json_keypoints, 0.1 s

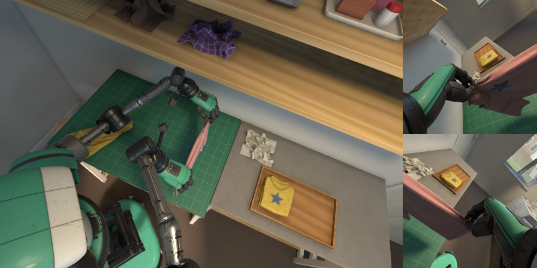R 427 -7 309, 5 -4 -100, 67 -74 6, 0, tips 15 45 122, 22 59 126, 4 58 125, -13 53 122, -27 55 109. L 641 169 310, 15 -19 -97, -62 74 -25, 0, tips 18 -47 121, 22 -60 125, 5 -56 124, -13 -54 122, -28 -56 109. Base. Camera 320 -176 1007, 33 37 -87, 87 -49 12
{"right": {"points": [421.6, -1.5, 429.2, 420.6, 0.6, 308.8, 433.9, -14.3, 310.1], "thumb": [14.5, 45.3, 121.5], "index": [22.5, 59.0, 125.7], "middle": [4.3, 58.1, 124.9], "ring": [-12.6, 53.0, 121.9], "little": [-27.1, 55.2, 108.8]}, "left": {"points": [622.7, 192.0, 426.7, 634.9, 176.2, 308.0, 647.4, 161.3, 312.9], "thumb": [17.6, -46.6, 121.3], "index": [22.1, -60.4, 125.4], "middle": [4.5, -56.5, 123.6], "ring": [-12.7, -54.2, 121.6], "little": [-27.6, -56.3, 109.3]}, "base": [0.0, 0.0, 0.000]}

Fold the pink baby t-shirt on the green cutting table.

{"right": {"points": [421.4, -1.6, 429.3, 420.4, 0.5, 308.9, 433.7, -14.4, 310.2], "thumb": [17.8, 62.2, 113.5], "index": [20.2, 45.5, 120.4], "middle": [4.7, 51.8, 121.9], "ring": [-12.6, 53.4, 121.9], "little": [-27.2, 55.6, 108.8]}, "left": {"points": [622.9, 192.0, 426.7, 635.1, 176.2, 308.0, 647.5, 161.4, 312.9], "thumb": [17.8, -62.1, 113.6], "index": [20.6, -46.4, 120.1], "middle": [4.7, -53.1, 122.0], "ring": [-12.7, -54.1, 121.6]}, "base": [0.1, 0.2, 0.000]}
